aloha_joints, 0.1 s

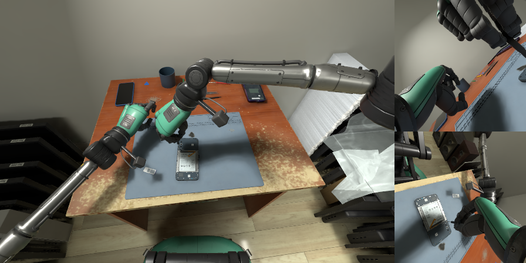R joints 95 23 -97 96 102 -57 -58, 436 64 849, 25 -5 -97, -51 85 -17, 0, tips 15 36 125, 21 47 122, 4 52 123, -9 33 67, -19 34 62. L joints 4 39 -20 109 -20 -3 45, 555 162 822, 74 -24 -63, -53 37 -76, 11, tips 17 -29 106, 18 -65 108, 7 -44 74, -10 -40 66, -21 -39 60. Torso joints 218. Base. Head 0 44. Camera 148 0 1259, 60 0 -80, 0 -100 0
[0.072, 0.672, -0.343, 1.906, -0.343, -0.054, 0.790, 0.11, 0.017, -0.029, 0.106, 0.018, -0.065, 0.108, 0.007, -0.044, 0.074, -0.010, -0.040, 0.066, -0.021, -0.039, 0.060, 1.655, 0.408, -1.701, 1.680, 1.775, -0.991, -1.010, 0.00, 0.015, 0.036, 0.125, 0.021, 0.047, 0.122, 0.004, 0.052, 0.123, -0.009, 0.033, 0.067, -0.019, 0.034, 0.062, 0.218, 0.000, 0.000, 0.000, 0.003, 0.766]

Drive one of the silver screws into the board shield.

[0.072, 0.672, -0.344, 1.907, -0.343, -0.055, 0.790, 0.12, 0.017, -0.028, 0.106, 0.018, -0.065, 0.108, 0.007, -0.044, 0.074, -0.010, -0.040, 0.066, -0.021, -0.039, 0.060, 1.667, 0.418, -1.718, 1.712, 1.720, -0.948, -0.867, 0.00, 0.015, 0.041, 0.123, 0.021, 0.046, 0.121, 0.004, 0.050, 0.122, -0.009, 0.032, 0.068, -0.019, 0.033, 0.063, 0.218, 0.000, 0.000, 0.000, 0.004, 0.766]
